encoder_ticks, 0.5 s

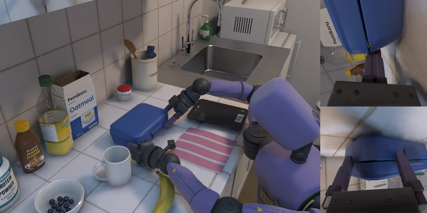R joints 88 126 -64 118 100 -56 3, 284 -438 45, 69 -12 -71, 14 99 -3, 68. L joints 98 -22 -90 53 34 -19 131, 443 -313 39, 49 -85 -20, 12 29 -95, 0. Torso joints 223. Camera 549 426 647, -23 -82 -52, -96 27 0
3044,3482,1325,3391,3184,1409,2085,68,3158,1797,1024,2656,2432,1835,3542,0,223

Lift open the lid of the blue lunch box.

3064,3504,1274,3447,3142,1516,2181,68,3166,1792,1010,2659,2459,1853,3532,0,223
